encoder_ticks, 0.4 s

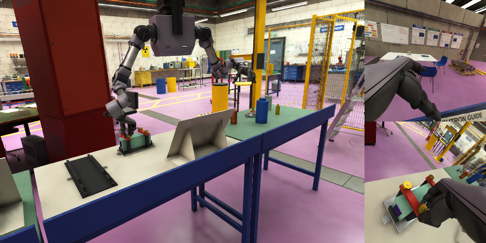R joints -8 31 85 57 -104 -133, 238 -416 127, 0 -1 -100, -66 75 -1, 19, tips 14 27 125, 22 61 126, 5 60 125, -11 40 65, -27 37 58. L joints -18 30 132 29 -41 52, 459 262 427, 40 -63 -66, -92 -32 -24, 96, tips 15 12 123, 26 -105 124, 5 -106 125, -16 -106 122, -40 -102 103. Torso joints 764. Base. Camera 1544 -568 569, -89 35 -28, 38 92 -4
1958,2397,3019,2697,868,536,19,14,27,125,22,61,126,5,60,125,-11,40,65,-27,37,58,1843,2392,3551,2375,1577,2637,96,15,12,123,26,-105,124,5,-106,125,-16,-106,122,-40,-102,103,764,0,0,2048

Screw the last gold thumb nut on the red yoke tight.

1772,2546,3104,2993,1318,988,3,20,64,109,20,42,118,5,42,116,-11,40,60,-27,37,55,1842,2392,3552,2374,1577,2637,96,15,12,123,26,-105,124,5,-106,125,-16,-106,122,-40,-102,103,764,0,0,2048
